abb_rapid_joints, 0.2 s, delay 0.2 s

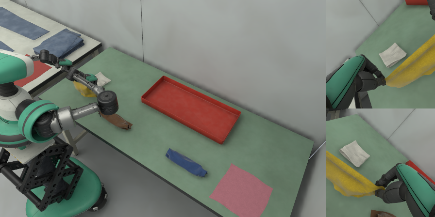R joints 97 33 -94 119 50 -83 87, 465 -12 155, 2 0 -100, 100 4 2, 0, tips 14 39 125, 25 49 125, 7 52 127, -10 43 56, -22 42 51. L joints 51 64 -46 128 50 -76 47, 471 190 153, 1 -1 -100, -99 16 -1, 0, tips 15 -44 125, 16 -56 127, 6 -45 63, -10 -43 56, -22 -42 51. Torso joints 254. Base. Camera -218 -1026 1274, 55 36 -76, 58 -82 3
T_ROB_R: MoveAbsJ [96.8,33.1,-94.5,118.8,49.9,-82.9,87.3], vmax, fine, tool0;
T_ROB_R: g_MoveTo 0.0;
T_ROB_R: Set_thumb [13.8,38.9,125.0];
T_ROB_R: Set_index [24.9,48.6,125.2];
T_ROB_R: Set_middle [6.9,51.5,126.6];
T_ROB_R: Set_ring [-10.0,43.1,56.0];
T_ROB_R: Set_little [-22.0,41.8,50.6];
T_ROB_L: MoveAbsJ [50.8,63.5,-45.5,128.1,49.6,-75.8,46.5], vmax, fine, tool0;
T_ROB_L: g_MoveTo 0.0;
T_ROB_L: Set_thumb [14.5,-44.3,125.1];
T_ROB_L: Set_index [16.1,-56.3,126.7];
T_ROB_L: Set_middle [6.3,-44.9,63.0];
T_ROB_L: Set_ring [-10.0,-42.7,55.7];
T_ROB_L: Set_little [-21.7,-41.5,50.7];
Set_torso [253.9];
Set_base [0.0,0.0,0.0];

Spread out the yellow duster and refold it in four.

T_ROB_R: MoveAbsJ [96.4,32.9,-94.8,115.9,47.3,-80.8,85.8], vmax, fine, tool0;
T_ROB_R: Set_thumb [20.6,79.6,102.5];
T_ROB_R: Set_index [16.7,29.3,115.2];
T_ROB_R: Set_middle [3.9,31.3,113.6];
T_ROB_R: Set_ring [-10.2,43.3,55.8];
T_ROB_R: Set_little [-21.6,41.8,50.5];
T_ROB_L: MoveAbsJ [51.2,61.2,-46.2,125.1,46.2,-73.9,45.4], vmax, fine, tool0;
T_ROB_L: Set_thumb [20.6,-86.1,102.3];
T_ROB_L: Set_index [24.9,-14.3,102.2];
T_ROB_L: Set_middle [6.3,-44.8,62.8];
T_ROB_L: Set_ring [-10.1,-43.0,55.4];
T_ROB_L: Set_little [-21.0,-40.7,51.4];
